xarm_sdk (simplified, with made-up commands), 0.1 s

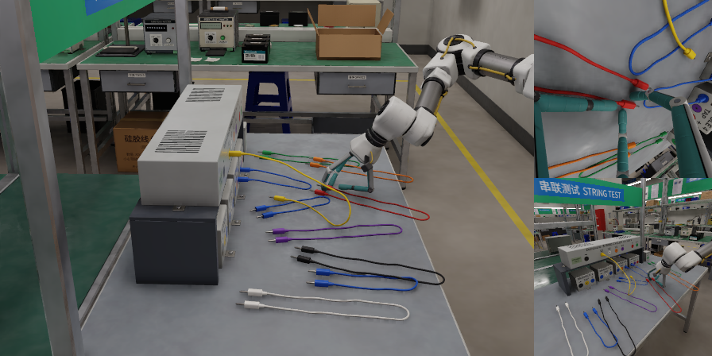R 621 -339 786, 49 -28 -82, 71 -41 57, 25, tips 0 -16 168, 18 10 199, -18 9 199. Base. Camera 736 1152 1460, 4 -92 -40, -100 -4 0
arm.set_servo_cartesian([621.1, -339.2, 786.1, 145.2, -0.2, 59.8])
arm.set_gripper_position(121)
arm.move_thumb(0.0, -16.4, 167.6)
arm.move_index(17.7, 9.5, 199.4)
arm.move_middle(-17.8, 9.4, 198.9)
base.move(0.0, 0.0, 0.0)

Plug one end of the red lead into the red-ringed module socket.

arm.set_servo_cartesian([621.1, -339.1, 786.2, 145.2, -0.3, 59.9])
arm.set_gripper_position(0)
arm.move_thumb(0.0, -16.2, 167.8)
arm.move_index(5.7, 3.5, 195.4)
arm.move_middle(-5.8, 3.4, 194.9)
base.move(0.1, 0.1, 0.0)
